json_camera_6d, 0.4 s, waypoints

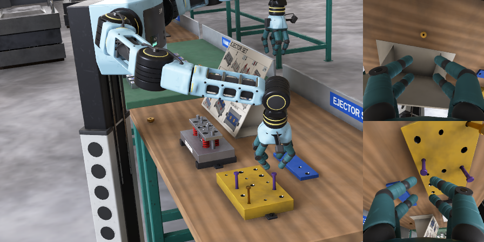R 244 104 1397, 8 76 64, -100 7 4, 21, tips 19 -19 131, 19 18 131, -19 18 131, -19 -19 131. L 355 -268 1989, 0 95 31, 41 28 -87, 36, tips 19 26 131, 19 -26 131, -19 -26 131, -19 26 131. Base. Camera 1521, -8 -94 -34
{"right": {"position": [0.244, 0.104, 1.397], "rotation": [0.018, 0.642, -0.767, -0.997, 0.071, 0.036], "gripper": 0.021, "thumb": [0.019, -0.019, 0.131], "index": [0.019, 0.018, 0.131], "middle": [-0.019, 0.018, 0.131], "ring": [-0.019, -0.019, 0.131]}, "left": {"position": [0.355, -0.268, 1.989], "rotation": [0.912, -0.130, 0.389, 0.410, 0.280, -0.868], "gripper": 0.036, "thumb": [0.019, 0.026, 0.131], "index": [0.019, -0.026, 0.131], "middle": [-0.019, -0.026, 0.131], "ring": [-0.019, 0.026, 0.131]}, "base": [0.000, 0.000, 0.000]}

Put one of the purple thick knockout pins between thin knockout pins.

{"right": {"position": [0.246, 0.125, 1.405], "rotation": [0.018, 0.641, -0.767, -0.997, 0.071, 0.037], "gripper": 0.020, "thumb": [0.019, -0.018, 0.131], "index": [0.019, 0.018, 0.131], "middle": [-0.019, 0.018, 0.131], "ring": [-0.019, -0.018, 0.131]}, "left": {"position": [0.355, -0.268, 1.989], "rotation": [0.912, -0.130, 0.390, 0.411, 0.280, -0.868], "gripper": 0.035, "thumb": [0.019, 0.026, 0.132], "index": [0.019, -0.026, 0.131], "middle": [-0.019, -0.026, 0.132], "ring": [-0.019, 0.026, 0.131]}, "base": [0.000, 0.000, 0.000]}
